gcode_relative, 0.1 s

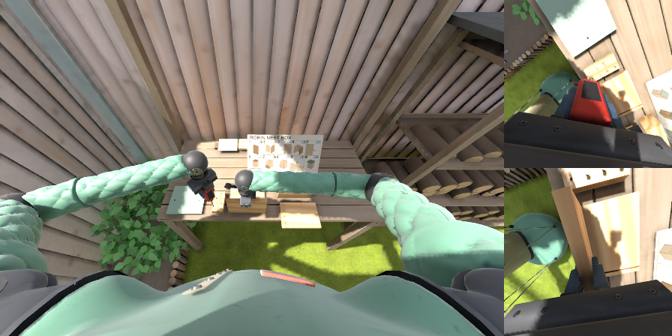R 516 28 862, 0 0 -100, 100 -1 0, 16. L 516 202 975, 0 0 -100, 71 -70 0, 42. Base. Head 0 52. Camera 139 3 1643, 61 0 -79, 0 -100 0

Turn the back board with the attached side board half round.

T1 G91 G1 X0.0 Y0.0 Z0.0 A0.0 B0.0 C0.0 S0.0
T2 G91 G1 X1.0 Y0.5 Z-3.7 A0.0 B0.0 C0.0 S32.0
